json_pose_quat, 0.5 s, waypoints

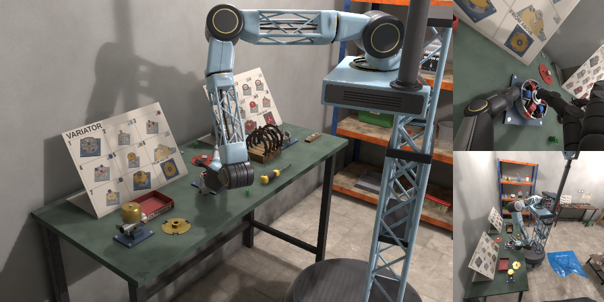R 549 271 62, 67 -59 -44, -19 -72 67, 34, tips 0 -30 176, 30 123 159, 0 27 179, -30 124 157. Camera -128 1570 832, 38 -82 -42, -91 -42 0
{"arm": {"position": [0.549, 0.271, 0.062], "rotation": [0.372, 0.848, 0.050, 0.375], "gripper": 0.034, "thumb": [0.000, -0.030, 0.176], "index": [0.030, 0.123, 0.159], "middle": [0.000, 0.027, 0.179], "ring": [-0.030, 0.124, 0.157]}}

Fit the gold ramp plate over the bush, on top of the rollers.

{"arm": {"position": [0.545, 0.335, 0.120], "rotation": [0.287, 0.850, 0.258, 0.359], "index": [0.030, 0.125, 0.156], "middle": [0.000, 0.028, 0.179]}}
